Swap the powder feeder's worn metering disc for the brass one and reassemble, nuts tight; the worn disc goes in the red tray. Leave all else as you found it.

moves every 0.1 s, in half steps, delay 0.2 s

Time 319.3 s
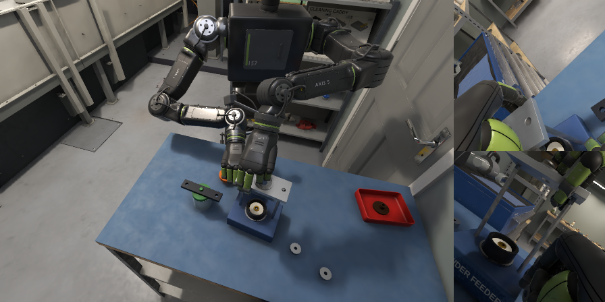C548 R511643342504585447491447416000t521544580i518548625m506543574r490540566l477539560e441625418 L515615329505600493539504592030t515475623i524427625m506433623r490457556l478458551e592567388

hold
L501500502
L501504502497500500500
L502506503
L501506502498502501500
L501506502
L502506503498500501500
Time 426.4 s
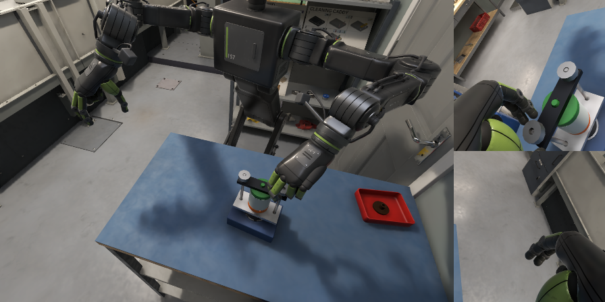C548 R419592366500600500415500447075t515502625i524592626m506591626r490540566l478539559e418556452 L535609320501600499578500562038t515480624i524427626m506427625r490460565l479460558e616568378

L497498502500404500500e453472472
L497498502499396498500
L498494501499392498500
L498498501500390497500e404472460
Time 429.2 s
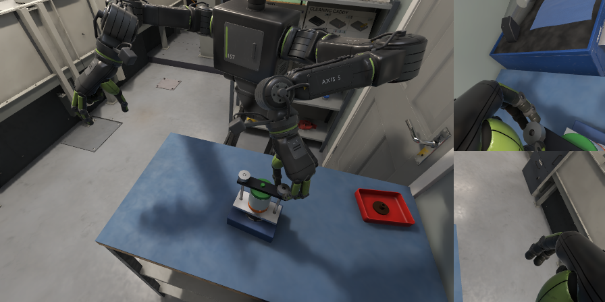C548 R420592366500600500415500447075t515502625i524592626m506591626r490540566l478539559e418556452 L534609320501600501455500589021t516471624i525436625m506436624r490460561l479460555e595553369

L502498503501600502500t498493498i499505499m500502499r500499497l500499498
L502498503501594502500t498496499i499504499m500502499l500499498
L502498503498588501500t498497499m500501500r499499499l500499499
L502498503500584503500t498495499i499506499m500504499r499499500
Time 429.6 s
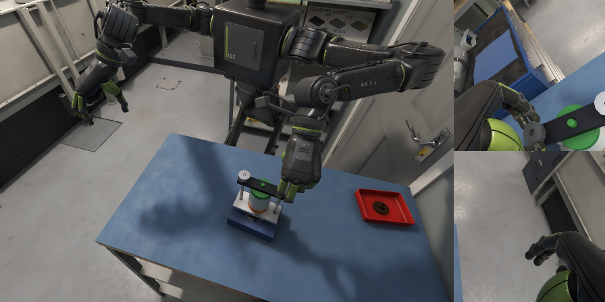C548 R420592366500600500415500447075t515502625i524592626m506591626r490540566l478539559e418556452 L535609320501600500532500595022t516472624i524435626m506435625r490460558l479459553e612561376

L502498503501582502500t499489497i499508497m500506498e499504498
L502498503501580502500t500484496i498511497m500509497r500499500
L502498503500584500500r500499499e470518475
L502498503500590500500t500484495l500500499e456530465
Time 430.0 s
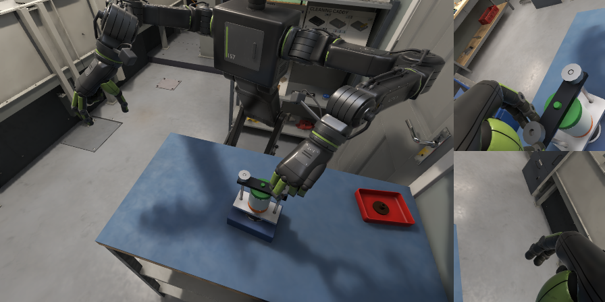C548 R420592366500600500415500447075t515502625i524592626m506591626r490540566l478539559e418556452 L535609320500600499587500550023t515472624i524435626m506434625r490458557l478458552e615564378

L502498503503596500500t500486496m500508497r500499499
L502498503503602500500t500489497i499509498m500506498
L500498503503608500500t500491498i499508498
L500498503503610500500t500492498i499507498m500505498e374492457
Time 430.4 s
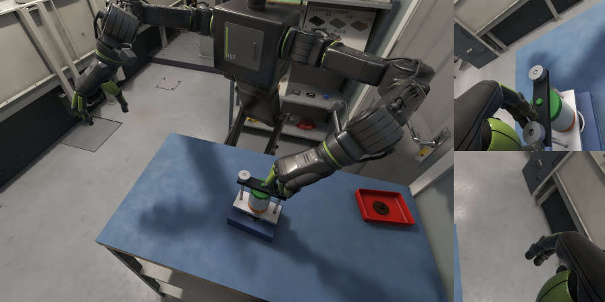C548 R420592366500600500415500447075t515502625i524592626m506591626r490540566l478539559e418556452 L535609320500600499599500483022t515471624i524434626m506434625r490457556l478458551e603568369

L501498504500592500500t500493498
L501496504500550500500t500494498i499506498m500504499
Lt500493498
L501498504t500489497i499507498m500505498
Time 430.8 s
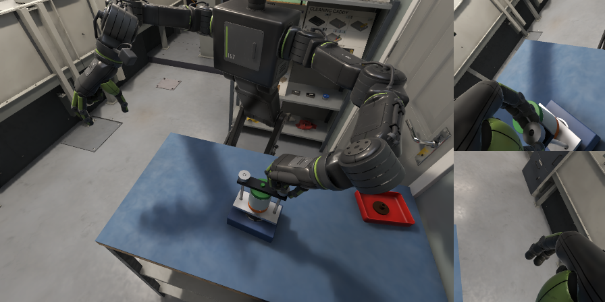C548 R419592365500600500415500447075t515502625i524592626m506591626r490540566l478539559e418556452 L535609320499600500567501426023t515472624i524435626m506434625r490457556l478458551e585567363

L501498504499500498500t501483495i499510497m500508497
L501496504499494498500t501489497i499506498m500505498
L501496504499478498500t501499500i500501500m500501500
L501498504500454500500t501502500i500498500m500498500
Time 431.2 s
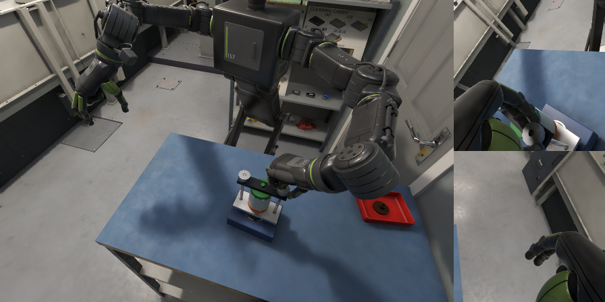C548 R420592366500600500415500447075t515502625i524592626m506591626r490540566l478539559e418556452 L535609320499600501562501421022t514472624i524436625m506434625r490457556l478458551e583567363

L501498504498424501500t501504500i500496500m500496500e583500524
L502498503500400500500t501506500i499492500m500494500r500501501l500501501
L501496504500390500500t501506500i499492500m500494500r500502504
L498496504498392501500t500503500i499495500m500496500l501502505
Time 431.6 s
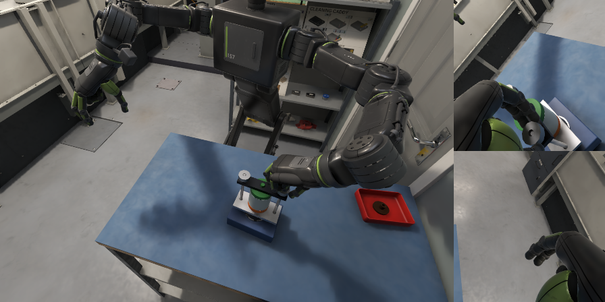C548 R420592366500600500415500447075t515502625i524592626m506591626r490540566l478539559e418556452 L535609320500600500584500446027t514474624i525433625m506432625r490457556l478458551e594567366

L496496505498402501500i500499500m500499500r500501507l501501504e561496538
L495496503498410501500
L495496503498414501500m500501500r500500504l501501503
L498496504498416501500r500500502l501501503
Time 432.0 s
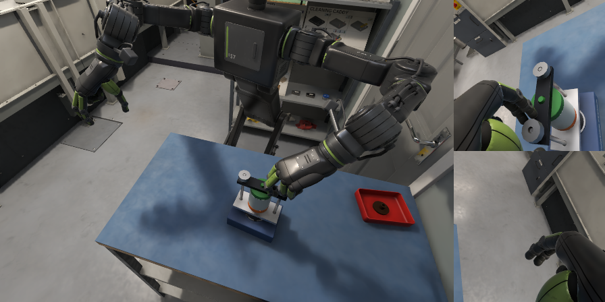C548 R420592366500600501415500447075t515502625i524592626m506591626r490540566l478539559e418556452 L536610320501600500598499521038t515479624i523426625m506426625r490459561l478460555e612568375

L498496504498414501500r500500502
L498496504498412501500l500500502
L497498502500410500500e466476480
L498498501500402500500
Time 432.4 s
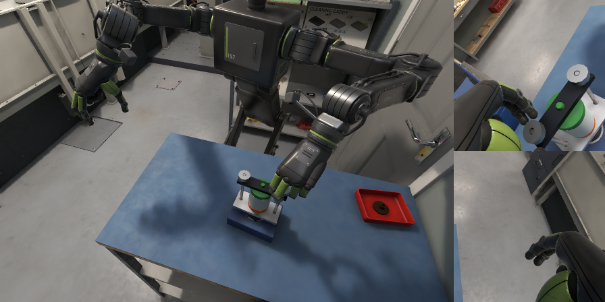C548 R420592366500600500415500447075t515502625i524592626m506591626r490540566l478539559e418556452 L535609320500600499565500576037t515479624i524427626m506427625r490459565l479461558e616567378

L498496501499394498500
L497496502499392498500e412466459
L497498502500390497500
L498498501500390497500
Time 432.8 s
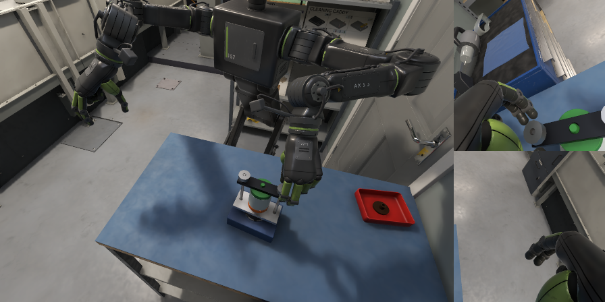C548 R420592366500600500415500447075t515502625i524592626m506591626r490540566l478539559e418556452 L535609320500600500498500600037t515479624i524427626m506427625r490459566l479461559e607562373

L500498503502390499500e396480473
L501498504502390499500e395464486
L499496506500394497500e399468493
L499494506499428498500
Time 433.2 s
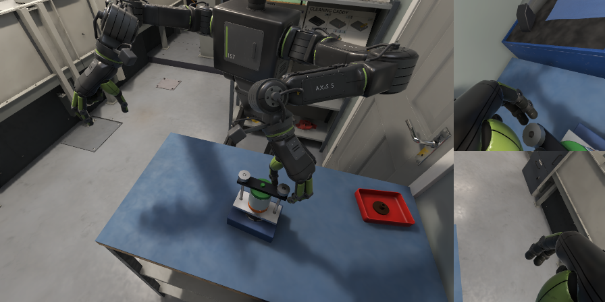C548 R419592366500600501415500447075t515502625i524592626m506591626r490540566l478539559e418556452 L534609320500600500425500566037t515479624i524427626m506427625r490459566l479461559e587557366

L498496504500472500500
hold
hold
hold
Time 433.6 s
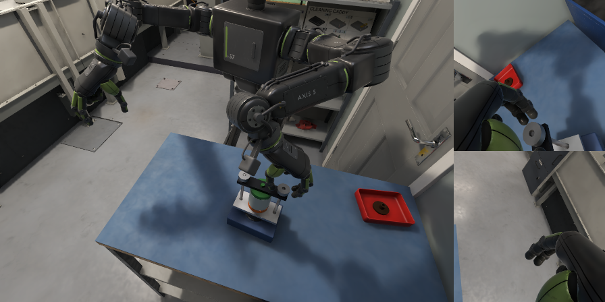C548 R419592366500600500415500447075t515502625i524592626m506591626r490540566l478539559e418556452 L534609320501600500402500519037t515479624i524427626m506427625r490459566l479461559e574553365

hold
Lt500496501i500505500m500505500
hold
Lt500496500i500506500m500505500
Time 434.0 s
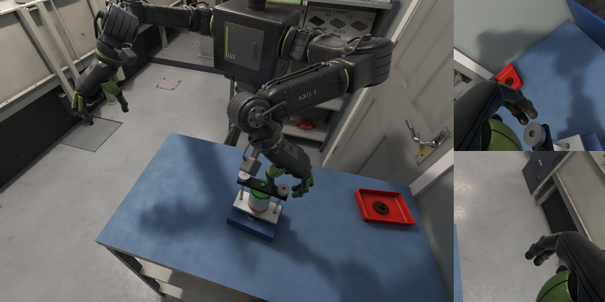C548 R420592366500600500415500447075t515502625i524592626m506591626r490540566l478539559e418556452 L534609320500600501402500520037t515479624i524427626m506427625r490459566l479461559e573553365

L501496504500502500500t500495500i500505500m500505500
L501496504500516500500t501493498i500503499m500503499e505492504
L501498502500536500500t502477493i499511497m500510496r500500498l500499498
L501498502500568500500t505461483i497519493m499518492r500500497l501500497
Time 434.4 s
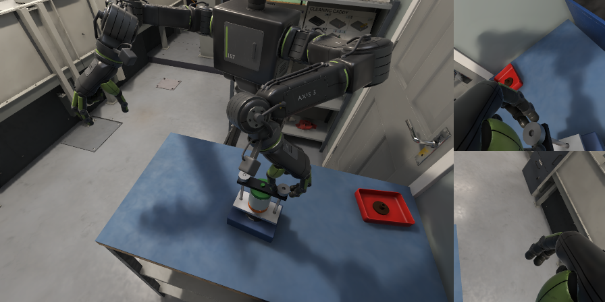C548 R420592366500600500415500447075t515502625i524592626m506591626r490540566l478539559e418556452 L534609320501600501402500520027t515475624i524433626m506433625r490459566l479461559e574553365

L502496503500594500500t505457478i497522491m499520490e574494514
L502496503498606501500t505458479i497521492m499520491r500500497l501499498
L504496502498608501500t503462482i497520493m500518492r500500497l501500498
L504496502500608500500t502467486i497516495m500515494l500500498e597524530
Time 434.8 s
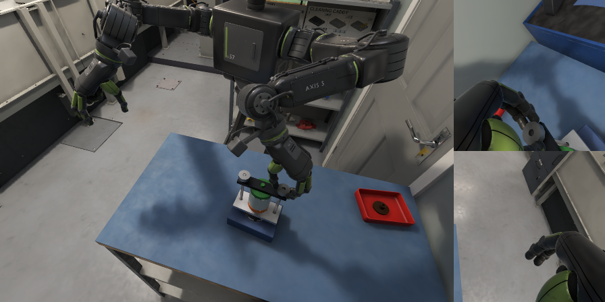C548 R419592366500600500415500447075t515502625i524592626m506591626r490540566l478539559e418556452 L534609320501600501422500563021t516471624i524435625m505435624r490459563l479461557e584551367

L504498502500608500500t501473490i498513496m500512496r500500497l500500498
L502498503501606502500t499481494i498509497m500508497l500500498
L502498503501602502500t498487496i499506498m500505498r500499497l500499498e566536532
L502498503500594503500t498492498i499504499m501503499l500499498
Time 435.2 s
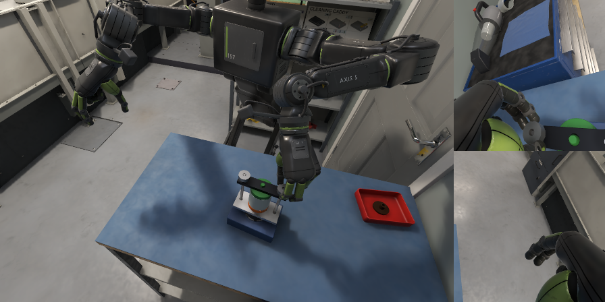C548 R420592366500600500415500447075t515502625i524592626m506591626r490540566l478539559e418556452 L534609320501600500493500600021t516471624i524435625m506435625r490460561l479461554e605556373

L502498503500588503500t498494498i499504499r500499498
L502498503500584500500t498491497i499506498m500506498l500499499
L502498503500582500500t499484496i498510498m500509497r499499499
L502498503501580502500t500477492i498513496m499512495
